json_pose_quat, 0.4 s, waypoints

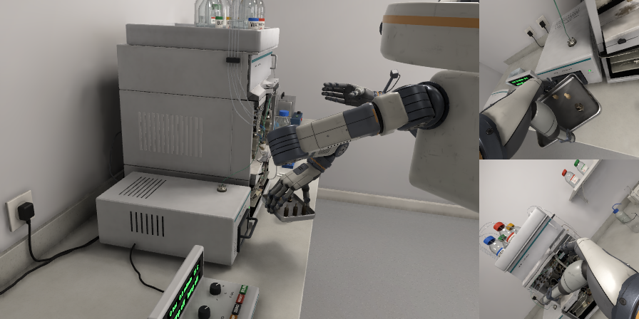R 540 -93 431, -8 99 8, 99 7 10, 96, tips 15 -12 123, 21 106 124, 4 106 125, -13 107 122, -28 104 102. L 342 252 149, 3 2 -100, -27 -96 -3, 96, tips 15 9 123, 21 -112 119, 4 -111 124, -12 -110 120, -28 -105 102. Camera -463 939 661, 80 -50 -34, -52 -85 4
{"right": {"position": [0.540, -0.093, 0.431], "rotation": [0.515, -0.434, -0.520, -0.526], "gripper": 0.096, "thumb": [0.015, -0.012, 0.123], "index": [0.021, 0.106, 0.124], "middle": [0.004, 0.106, 0.125], "ring": [-0.013, 0.107, 0.122], "little": [-0.028, 0.104, 0.102]}, "left": {"position": [0.342, 0.252, 0.149], "rotation": [0.014, -0.990, 0.137, -0.015], "gripper": 0.096, "thumb": [0.015, 0.009, 0.123], "index": [0.021, -0.112, 0.119], "middle": [0.004, -0.111, 0.124], "ring": [-0.012, -0.110, 0.120], "little": [-0.028, -0.105, 0.102]}}

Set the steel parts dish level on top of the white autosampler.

{"left": {"position": [0.367, 0.368, 0.211], "rotation": [0.014, -0.928, 0.372, -0.012], "gripper": 0.090, "thumb": [0.010, -0.021, 0.124], "index": [0.021, -0.092, 0.124], "middle": [0.005, -0.095, 0.126], "ring": [-0.012, -0.101, 0.122], "little": [-0.028, -0.106, 0.101]}}
